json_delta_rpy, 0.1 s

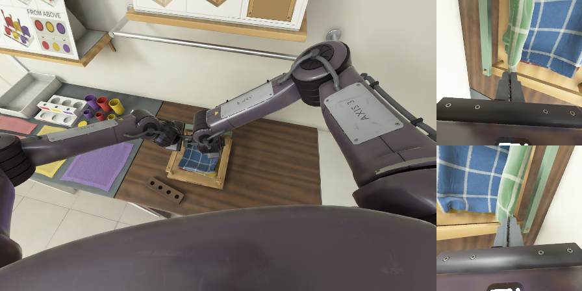R 502 -49 927, 47 -13 -87, 88 0 48, 2. L 552 88 929, 47 -13 -87, -82 30 -49, 2. Base. Head -8 60. Camera 123 -8 1581, 49 -7 -87, -14 -99 0

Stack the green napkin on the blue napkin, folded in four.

{"right": {"position": {"x": -5.2, "y": 1.7, "z": -5.7}, "rotation": {"roll": 0.2, "pitch": -0.3, "yaw": -0.3}, "grip": 0.03}, "left": {"position": {"x": -5.0, "y": 1.9, "z": -5.5}, "rotation": {"roll": 0.2, "pitch": -0.2, "yaw": 0.2}, "grip": 0.03}}
